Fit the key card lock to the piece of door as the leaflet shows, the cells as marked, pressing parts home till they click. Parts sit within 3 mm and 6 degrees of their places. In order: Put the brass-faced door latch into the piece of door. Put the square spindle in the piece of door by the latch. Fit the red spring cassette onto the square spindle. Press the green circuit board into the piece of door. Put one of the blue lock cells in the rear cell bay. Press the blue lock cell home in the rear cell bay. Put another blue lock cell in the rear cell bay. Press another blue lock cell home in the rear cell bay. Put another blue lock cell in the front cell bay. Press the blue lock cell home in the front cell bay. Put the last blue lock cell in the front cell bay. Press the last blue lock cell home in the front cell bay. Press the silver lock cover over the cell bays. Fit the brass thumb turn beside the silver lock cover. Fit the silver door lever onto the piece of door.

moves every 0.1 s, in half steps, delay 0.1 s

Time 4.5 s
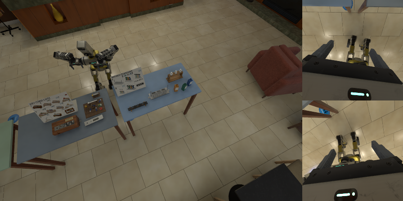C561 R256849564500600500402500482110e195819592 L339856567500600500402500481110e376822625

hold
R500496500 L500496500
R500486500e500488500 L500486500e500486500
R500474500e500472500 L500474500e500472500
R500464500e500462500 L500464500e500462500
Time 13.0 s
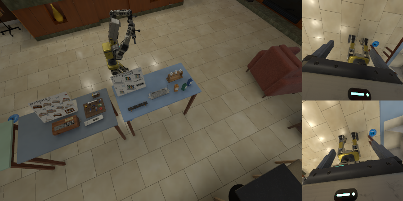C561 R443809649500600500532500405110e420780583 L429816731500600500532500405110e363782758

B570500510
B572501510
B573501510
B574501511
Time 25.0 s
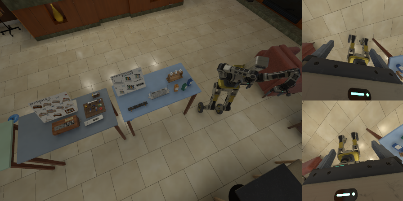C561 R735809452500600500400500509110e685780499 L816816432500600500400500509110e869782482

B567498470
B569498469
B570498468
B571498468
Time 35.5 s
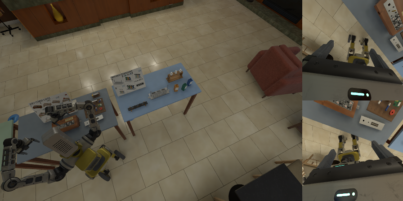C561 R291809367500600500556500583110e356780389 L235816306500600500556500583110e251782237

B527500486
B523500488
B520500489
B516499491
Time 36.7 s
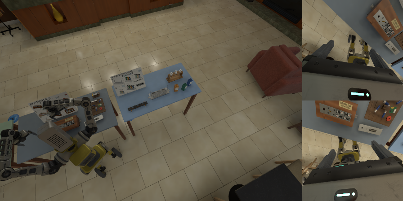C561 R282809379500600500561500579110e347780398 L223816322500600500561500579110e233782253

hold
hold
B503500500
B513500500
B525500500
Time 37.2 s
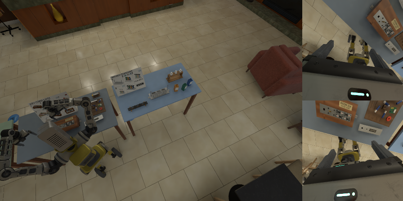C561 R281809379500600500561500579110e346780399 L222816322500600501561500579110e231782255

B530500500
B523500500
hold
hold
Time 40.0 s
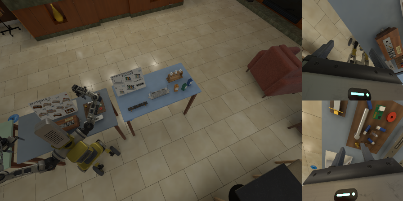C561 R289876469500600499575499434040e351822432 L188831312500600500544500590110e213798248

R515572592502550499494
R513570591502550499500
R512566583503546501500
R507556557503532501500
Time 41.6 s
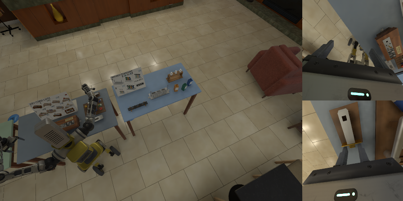C561 R293907492500600501540500408031e336835436 L188831312500600500544500590110e213798248

hold
hold
R500498500500500500469
hold
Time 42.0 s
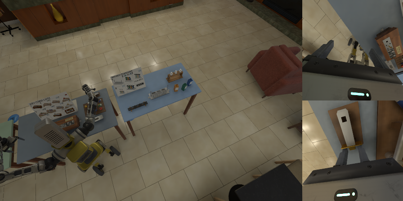C561 R294908492500600501540501408029e336836436 L188831312500600500544500590110e213798248

R500500500
hold
R500496500
R500480500
R500462500
R500458500
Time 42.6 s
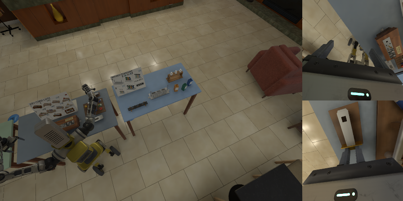C561 R293906492500600501540501408017e336836436 L188831312500600500544500590110e213798248

R500464500
R500480500
hold
hold
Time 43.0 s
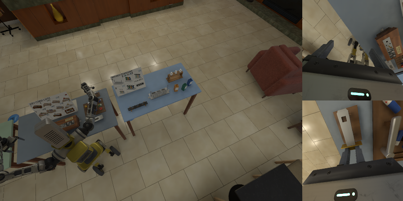C561 R293899492500600501540501408017e337833435 L188831312500600500544500590110e213798248

R491494475500492500500
R482486447500484500500
R474478420500476500500
R468474401499470498500e542476492
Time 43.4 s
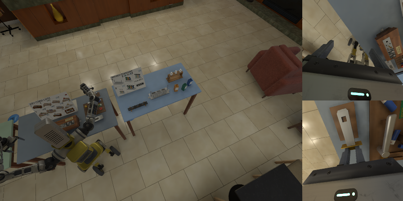C561 R291897485500600501547501412017e344830435 L188831312500600500544500590110e213798248

R463472392499466498500e531474491
R462472390498466501500
R464472390498466501500
R464472390497466499500
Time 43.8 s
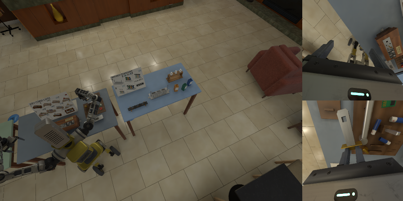C561 R284892464500600501565501424017e349827434 L188832312500600500544500590110e213798248

R462474390499466498500
R462476390499466498500e480478498
R462476390498464501500e470474498
R461480389498464501500e463474498
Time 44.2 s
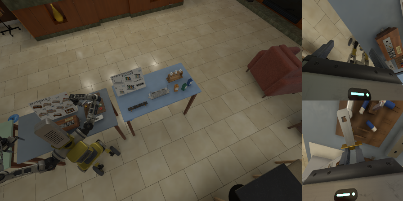C561 R276887440500600501582501443017e348823433 L188832312500600500544500590110e213798248

R461482389497466499500
R461484389499466498500
R463488388500466500500
R463490388498464501500e430472486
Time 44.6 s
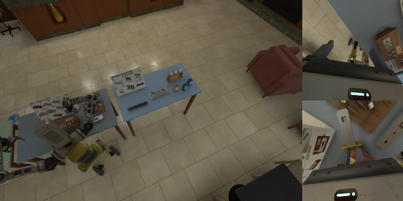C561 R268883416501600501594500467017e338818432 L188831312500600500544500590110e213798248

R461492389498464501500e421470481
R459494389500466500500e413474475
R463498388500466500500e411480470
R461498389498466501500e408484462
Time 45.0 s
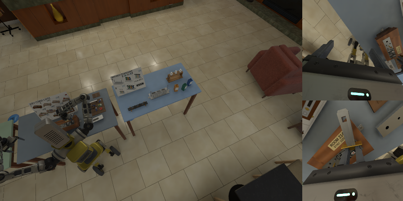C561 R260881392500600501600500493017e320812428 L188831312500600500544500590110e213798248

R461498389498464501500e408488454
R461498389498464501500e409490445
R464500390500466500500
R466500397500470500500
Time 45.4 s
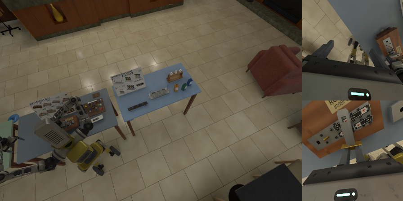C561 R252881367500600500598500520017e300809418 L188832312500600500544500590110e213798248

R472500421498476501500
R482498447498482501500
R491498474
hold
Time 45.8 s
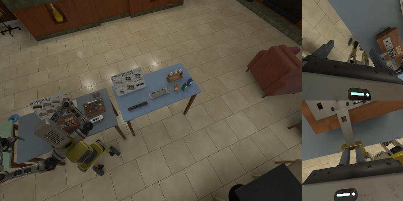C561 R246881349501600500592499538017e287810407 L188832312500600500544500590110e213798248

hold
hold
hold
R484488484493506498500
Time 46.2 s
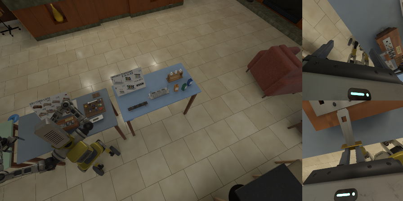C561 R246881348500600500592500539017e286810406 L188831312500600500544500590110e213798248

R468480462484512497500
R452484442477518493500
R446502436474520492500
R461542456482514496500e468540481
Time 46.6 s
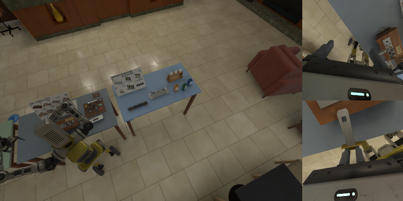C561 R238878339504599486596500529017e280815402 L188831312500600500544500590110e213798248

R486578484491506499500e482538496
R497576499
R500554500
R500526500
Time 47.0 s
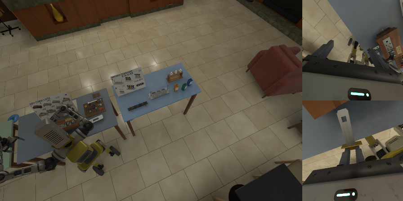C561 R235891335505598480597500525017e277821401 L188831312500600500544500590110e213798248

hold
hold
R498500507
R495500515
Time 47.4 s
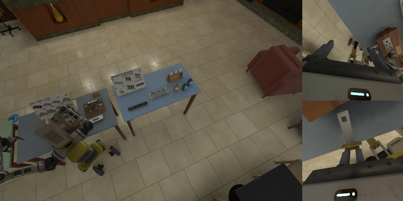C561 R235894335505598480597501525017e276823401 L188831312500600500544500590110e213798248

R495500515
R495498510
R494496506502502499500
R492496507
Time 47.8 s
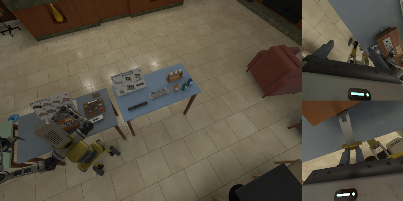C561 R234894337505598479597500525017e277823402 L188831312500600500544500590110e213798248

R494500508507496502500
R496506514512492504500
R500510517515490505500
R500512519517490507500
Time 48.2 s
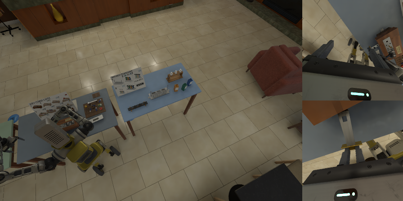C561 R234894337505598483596500527017e276823401 L188831311500600500544500590110e213798248

R498512520517490507500
R497510522515492505500
hold
hold
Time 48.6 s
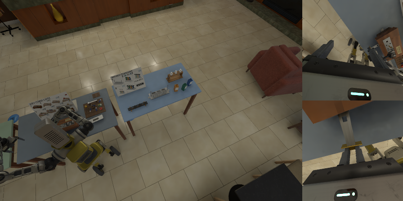C561 R235896338503600491594500534017e276821399 L188831311500600500544500590110e213798248

R495502515
hold
R494502513
R492498507497508499500
R491492499490514497500
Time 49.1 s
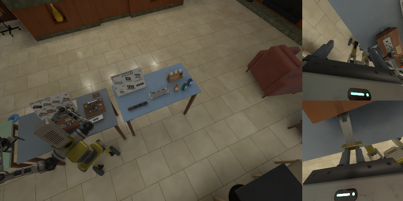C561 R236896338503600491594500534017e276821399 L188831311500600500544500590110e213798248

R494490494486514496500
R497490491486512496500
hold
R498498501
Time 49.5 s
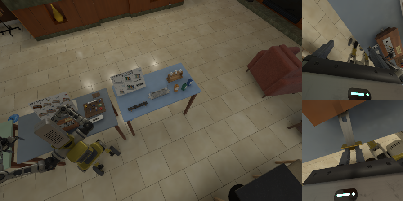C561 R234894337504598482597500525017e277822401 L188831312500600500544500590110e213798248

R496500506
R496498506
R494496506500500500500
R491496505
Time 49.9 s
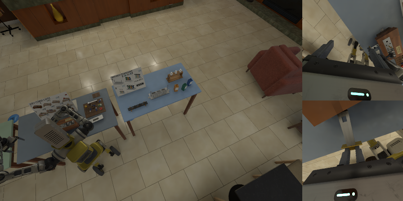C561 R234894337505598480597500524017e277823401 L188831312500600500544500590110e213798248

R494500508507496502500
R498506511512492504500
R499510515515490505500
R500510519515490507500
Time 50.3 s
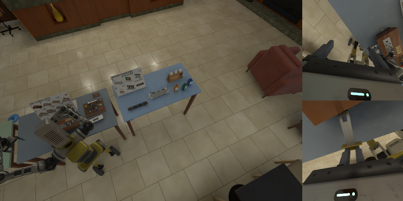C561 R234894337506598483596499527017e276822400 L188831311500600500544500590110e213798248

R498512520515490507500
R496512520515492505500
R495508521
hold
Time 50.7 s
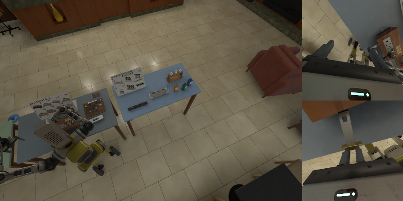C561 R236895337504599490594500533017e275821399 L188831311499600500544500590110e213798248

hold
R493500509498506501500
R493496498491512499500
R497494491488514496500
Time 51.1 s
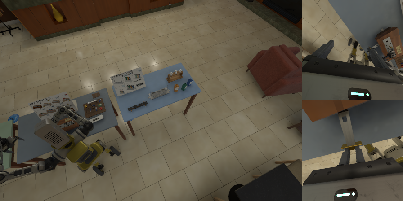C561 R235895337504599489595500533017e276821399 L188831311500600500544500590110e213798248

R499492485488512496500
R502494489490508497500
hold
R500498500500500500500
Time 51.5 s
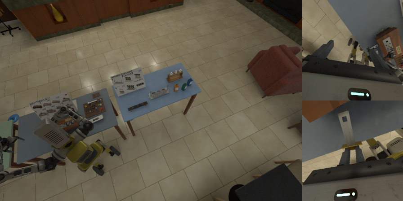C561 R235894335505598480597500524017e276823401 L188831312500600500544500590110e213798248

hold
hold
R496500506504498501500
R492498513507498502500
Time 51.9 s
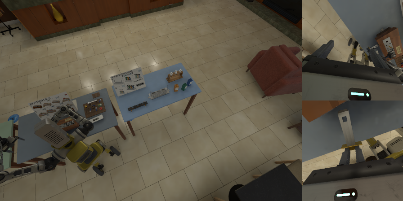C561 R235894335505598480597500524017e276823401 L188831312500600500544500590110e213798248

R494498513505498502500
R496498508
R494496502
R494494500
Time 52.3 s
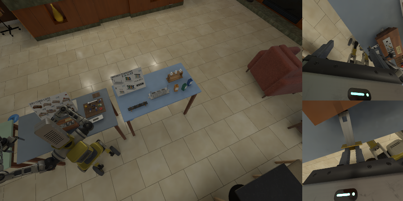C561 R234894337504598483597500526017e276822401 L188831312500600500544500590110e213798248

R499500503505496502500
R501506508510492505500
R501504508510492503500
hold
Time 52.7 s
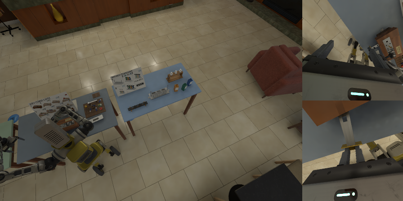C561 R234894338503599486596501528017e276822400 L188831312500600500544500590110e213798248

hold
R501504504508494504500
R503510509515488505500
R505514513519486506500
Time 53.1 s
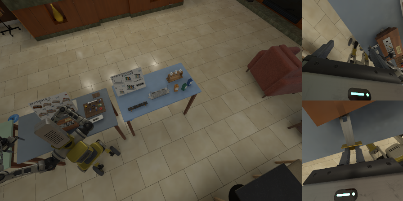C561 R234895339503600491595500531017e275820398 L188831312500600500544500590110e213798248

R504514518519486506500e496482482
R498510526515488505500e502484493
R490506533508494504500
R486502539503498501500
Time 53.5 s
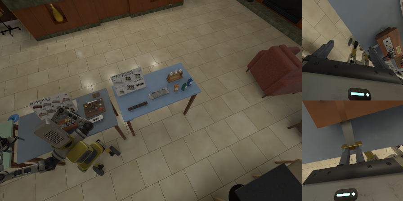C561 R234898344499600503592500540017e276818397 L188831312500600500544500590110e213798248

R484500539
R484500539
R484500539
R486500532
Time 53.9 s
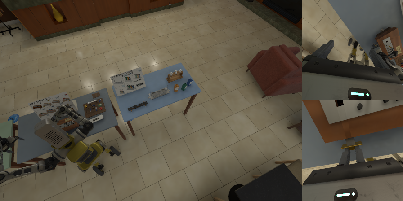C561 R231898352498600503592500540017e278819401 L188831312500600500544500590110e213798248

R489500523
hold
R498498505
hold
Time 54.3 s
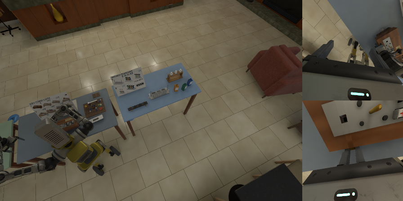C561 R229898355499600503591500540017e278820402 L188831312500600500544500590110e213798248

hold
R499498503
R498500501500500500512
R500500500
hold
R501500497
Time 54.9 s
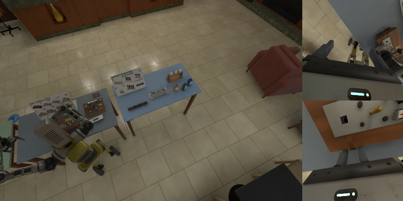C561 R229898356499600503592500540029e278820402 L188831312500600500544500590110e213798248

hold
hold
hold
R501472496
R508444499
